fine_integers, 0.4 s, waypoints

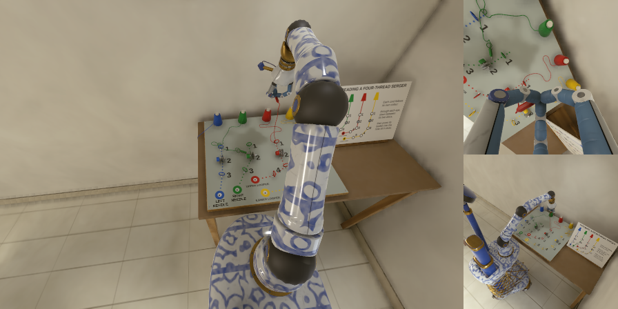R 650 -123 1043, 25 1 -97, 50 -86 12, 0, tips 0 -8 133, 7 4 133, -7 4 133. Base. Head -6 51. Camera 15 142 1456, 62 -7 -78, -11 -99 0
65043,-12261,104292,29464,8118,3817,0,0,-788,13309,655,390,13255,-713,408,13321,0,0,0,-1133,8974

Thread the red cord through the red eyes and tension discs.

65038,-12258,104290,29462,8125,3817,0,0,-402,13086,255,190,12955,-313,8,12921,11,3,0,-1115,8973
